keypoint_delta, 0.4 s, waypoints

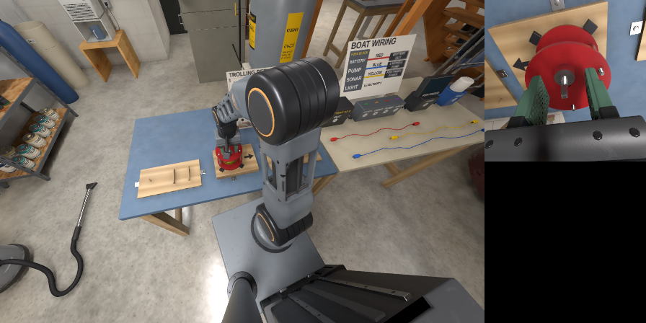R -57 559 413, 0 100 -1, -98 0 -21, 46. Base. Head -22 58. Camera 1536, 0 85 53, 100 0 0

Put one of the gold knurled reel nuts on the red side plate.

R542459514497499511504499488 B500500500
